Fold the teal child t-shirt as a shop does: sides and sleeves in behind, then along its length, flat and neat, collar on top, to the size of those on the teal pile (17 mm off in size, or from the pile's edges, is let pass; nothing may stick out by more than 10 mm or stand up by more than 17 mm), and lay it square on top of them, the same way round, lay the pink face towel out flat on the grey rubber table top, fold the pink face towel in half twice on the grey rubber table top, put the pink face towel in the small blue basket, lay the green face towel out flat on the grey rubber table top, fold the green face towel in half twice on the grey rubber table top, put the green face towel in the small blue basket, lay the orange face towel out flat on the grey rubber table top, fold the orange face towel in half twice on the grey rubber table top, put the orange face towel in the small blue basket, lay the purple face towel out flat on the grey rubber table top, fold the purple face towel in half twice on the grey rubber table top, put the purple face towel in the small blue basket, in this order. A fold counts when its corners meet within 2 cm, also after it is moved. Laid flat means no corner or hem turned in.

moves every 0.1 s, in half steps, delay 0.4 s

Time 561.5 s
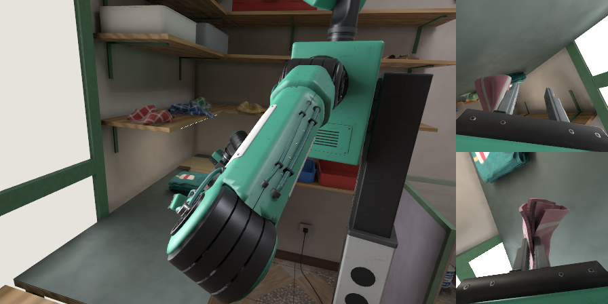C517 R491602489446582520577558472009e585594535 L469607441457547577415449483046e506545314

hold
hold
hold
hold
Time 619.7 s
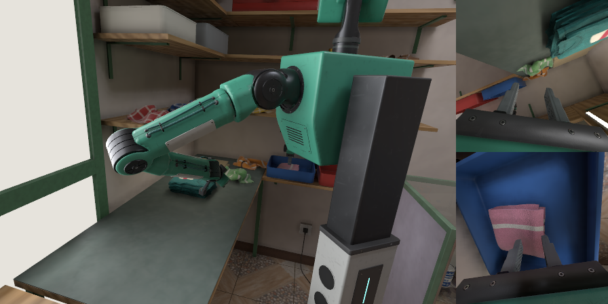C517 R611627638510594532473534410034e655582542 L504612527522547586427449546046e444550409

R459468454521486494500
R444482445508480497500
R435494439494478499500
R424500435488476501500
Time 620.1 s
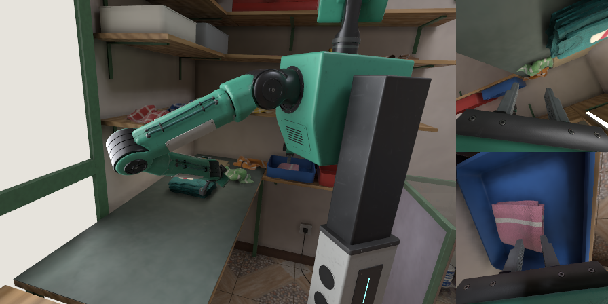C517 R608622635511591541477542412030e657584539 L504612527522547586427449546046e444550409

R418500434487474503500
R418500440486474501500
R420504446483476501500
R420510453482480499500
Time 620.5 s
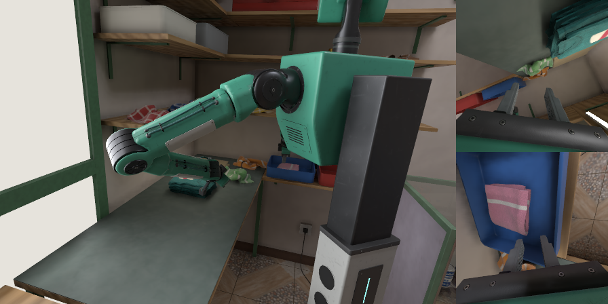C517 R597619624507588546489547412030e658588534 L504612527522547586427449546046e444550409

R421520457480482498500
R419530461478482497500
R419540464478482497500
R418548470478482497500
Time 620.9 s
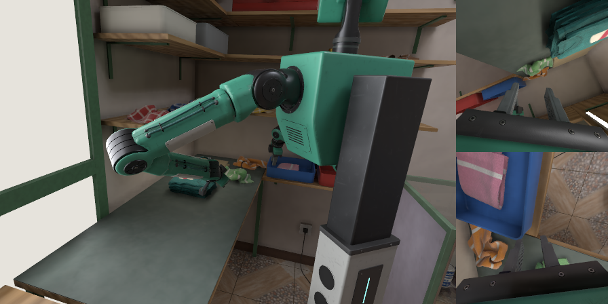C517 R576620609498594535508535407030e650589533 L504612527522547586427449546046e444550409

R426548477480484498500
R444538483486488498500
R466524489492492499500
R488510494496496501500
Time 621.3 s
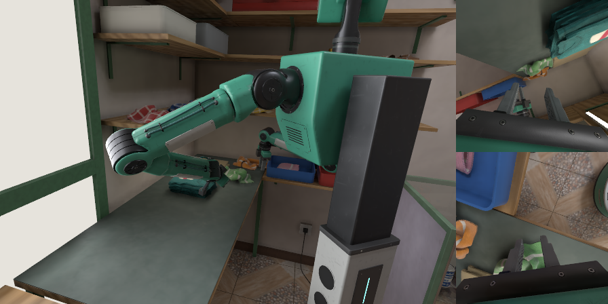C517 R558628601497598519522519404030e636587535 L504612527522547586427449546046e444550409

hold
hold
hold
R501506502500498500500
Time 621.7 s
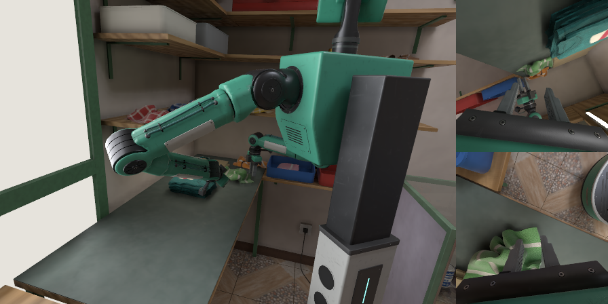C517 R547635598498600509530509405030e623583536 L504612527522547586427450546046e444550409

R500514503500496500500
R500522503500494500500
R501528502500494500500
R501530502500496500500
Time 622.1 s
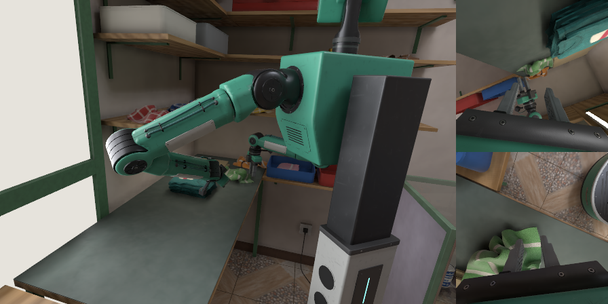C517 R547635598497600509530509405030e622582536 L504612527522547586427449546046e444550409

R502530499
R502524499
R503516498
R503506498
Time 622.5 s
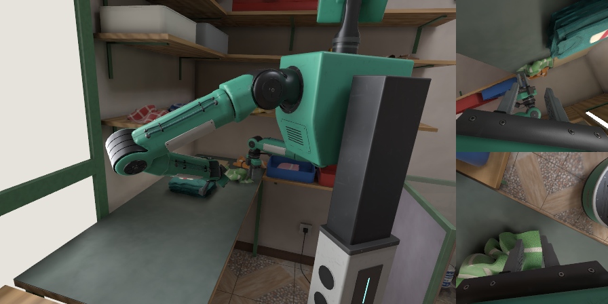C517 R546641599497600508534509406030e621582537 L504612527522547586427449546046e444550409

hold
hold
R503500500
R503502500
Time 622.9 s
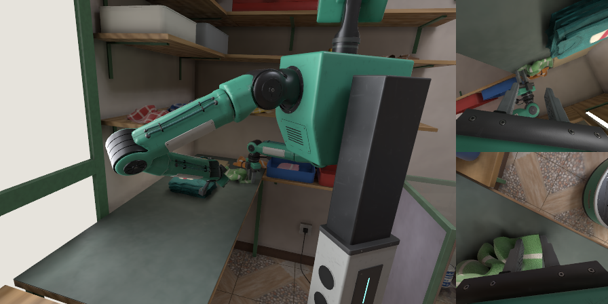C517 R546646599497600508534509406030e620582536 L504612527522547586427449546046e444550409

hold
hold
R503502500
hold
R503504500
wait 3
R503502500500500500493
R502502503
